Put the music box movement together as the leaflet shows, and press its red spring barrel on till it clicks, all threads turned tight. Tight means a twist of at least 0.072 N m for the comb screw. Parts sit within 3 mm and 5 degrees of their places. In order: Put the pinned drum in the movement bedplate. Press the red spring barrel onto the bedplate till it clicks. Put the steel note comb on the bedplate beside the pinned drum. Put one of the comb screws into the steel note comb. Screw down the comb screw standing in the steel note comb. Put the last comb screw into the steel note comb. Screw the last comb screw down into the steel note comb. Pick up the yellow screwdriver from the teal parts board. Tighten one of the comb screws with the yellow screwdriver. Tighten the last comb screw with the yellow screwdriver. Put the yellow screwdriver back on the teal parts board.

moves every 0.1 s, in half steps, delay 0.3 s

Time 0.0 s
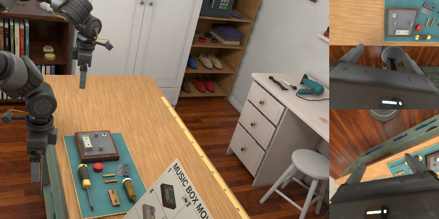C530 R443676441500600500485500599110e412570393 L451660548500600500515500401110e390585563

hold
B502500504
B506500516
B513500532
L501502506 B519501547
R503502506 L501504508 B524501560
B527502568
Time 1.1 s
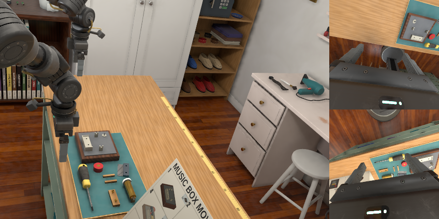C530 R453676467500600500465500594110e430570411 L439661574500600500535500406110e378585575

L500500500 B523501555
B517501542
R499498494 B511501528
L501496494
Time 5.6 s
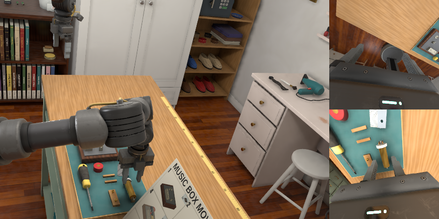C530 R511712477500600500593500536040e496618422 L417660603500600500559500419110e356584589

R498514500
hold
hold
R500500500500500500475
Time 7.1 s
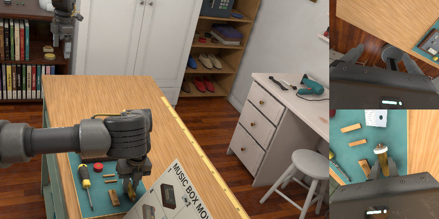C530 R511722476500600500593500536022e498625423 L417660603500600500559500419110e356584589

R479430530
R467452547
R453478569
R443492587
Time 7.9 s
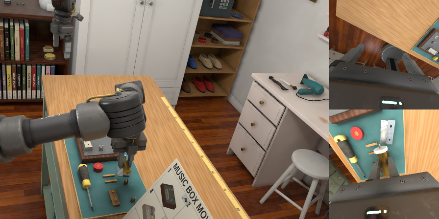C530 R501706490500600500593500536022e494615433 L417660603500600500559500419110e356584589

R429502603
R441506586
R453508567
R465508549
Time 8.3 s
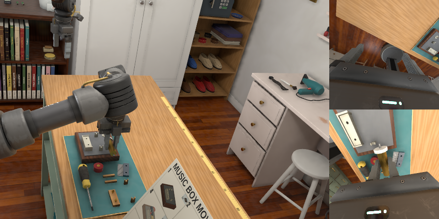C530 R484706516500600500593500536022e484616460 L417660603500600500559500419110e356585588

R479506528
R493502513
hold
R500500500
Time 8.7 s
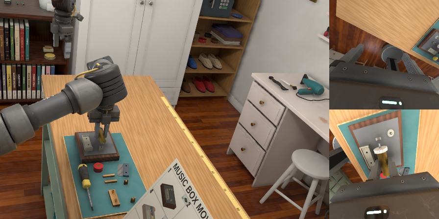C530 R475707528500600500593500536022e479618469 L417661603500600500559500419110e356585588

hold
hold
hold
hold
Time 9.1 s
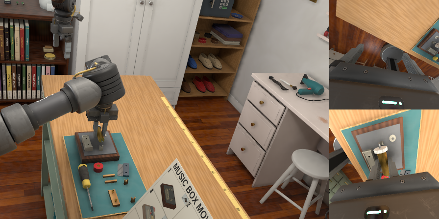C530 R474708530500600500593500536022e478619471 L417660603500600500559500419110e356585588

hold
R502504498
R502512498
R502520500
R500522500
R500520500
R500518500
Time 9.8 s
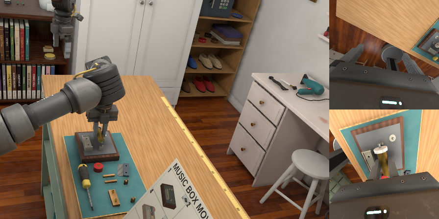C530 R475709529500600500593500536022e478619471 L417660603500600500559500419110e356585588

R500514500
R498512500
hold
R500504500
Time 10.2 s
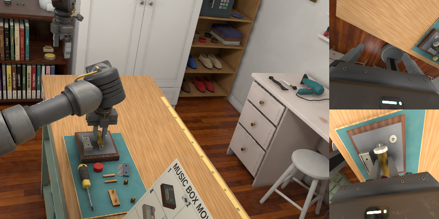C530 R475713529500600500593500536022e479622472 L417661603500600500559500419110e356585588

R500500500
hold
hold
R500500500500502500511
hold
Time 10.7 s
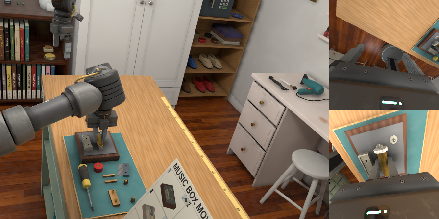C530 R475715529500600500593500536022e479623472 L417660603500600500559500419110e356585588

hold
hold
hold
hold
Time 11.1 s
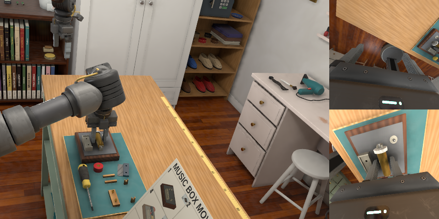C530 R475715530500600500593500535033e479624472 L417660603500600500559500419110e356585588

R500484500
R500468498500500500512
R501452494500504500500
R501450486500510500500
R505462468500522500500
R507484448500536500500e520476458
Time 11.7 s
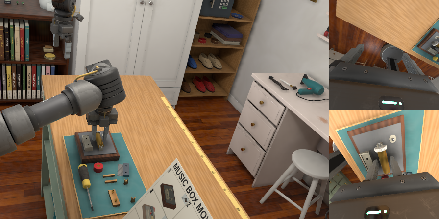C530 R475711529500600500594500535033e479622471 L417661603500600500559500419110e356585588

R514496427498552500500e531478439
R515502413500562500500e538488426
R515508411500564500500
R513516417500560500500
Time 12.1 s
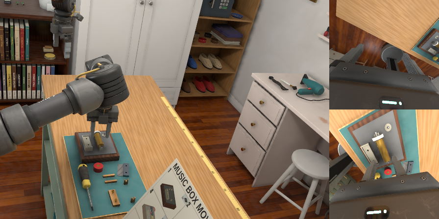C530 R476705520500600500599500512045e483615462 L417660603500600500559500419110e356585588

R509528435500548502500
R507538454500534502500
R504540476498518500500
R501534490
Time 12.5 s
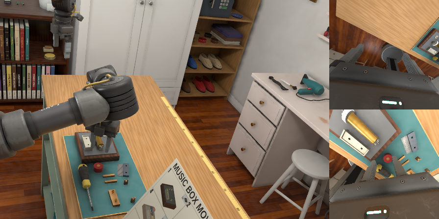C530 R479707505501600500597500475045e489616450 L417660603500600500559500419110e356585588

R498520498500502500500
R500508500
R500502500
hold
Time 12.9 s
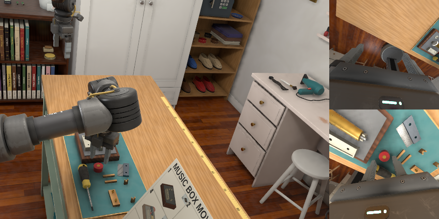C530 R480714500500600500593500464045e492621446 L417661603500600500559500419110e356585588

hold
hold
hold
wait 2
R502516500
